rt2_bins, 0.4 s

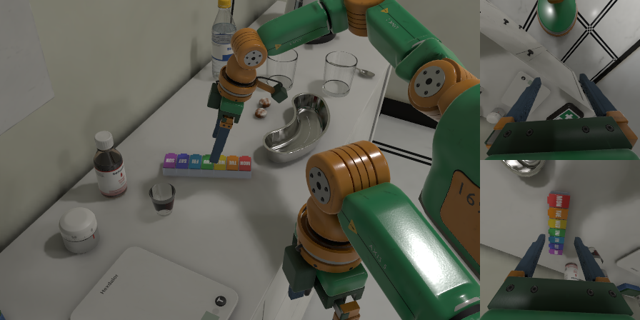R 306 -472 82, 21 -14 -97, 36 93 -5, 60. L 329 -4 196, 0 0 -100, 0 100 0, 80. Camera 514 243 699, -25 -71 -66, -95 32 3

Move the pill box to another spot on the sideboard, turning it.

0 130 122 113 128 128 128 64 128 128 128 128 128 128 0
